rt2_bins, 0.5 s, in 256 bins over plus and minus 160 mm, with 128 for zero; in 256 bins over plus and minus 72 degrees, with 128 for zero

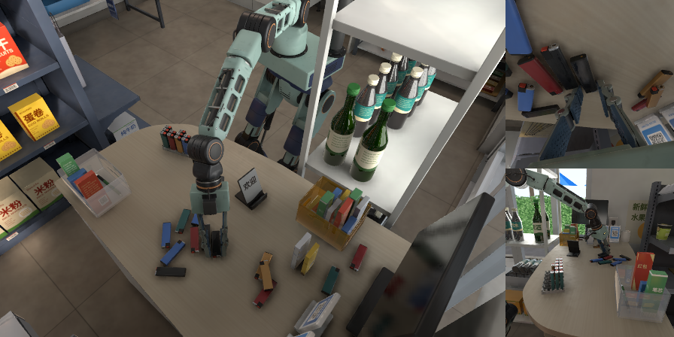R 720 406 25, 30 40 -87, -80 60 0, 30. Base. Camera 923 775 866, -43 -47 -77, -74 67 0

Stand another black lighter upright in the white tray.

0 128 128 128 128 128 128 230 128 128 128
